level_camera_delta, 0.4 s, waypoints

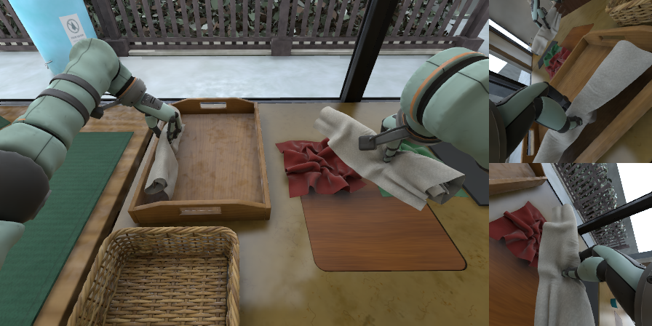R 259 293 306, 26 97 -4, 17 0 99, 0, tips 18 45 103, 17 60 105, 5 41 107. L -182 364 454, 0 100 7, -100 0 3, 1, tips 12 -27 105, 19 -39 105, 4 -41 105. Base. Head 0 24. Camera 436, 0 70 71, 100 0 0

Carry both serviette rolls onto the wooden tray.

R500499500500500500501t496508496i500497500m500493497 L516514501500499500499t502485495i498509496m500505497 B500500500
